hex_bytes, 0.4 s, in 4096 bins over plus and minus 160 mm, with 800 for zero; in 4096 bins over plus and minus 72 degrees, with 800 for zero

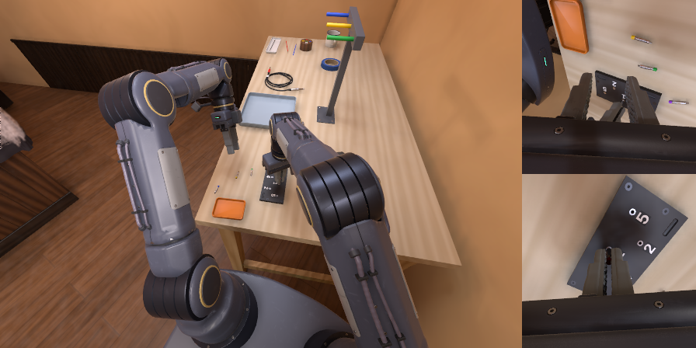R 63 588 441, 0 100 -1, -91 0 -42, 5. L -89 498 496, 17 85 -51, 24 46 85, 36. Camera 626, 0 79 62, 100 0 0

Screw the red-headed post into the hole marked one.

7F87FB7FE805800625D529017378197AE854636ACF
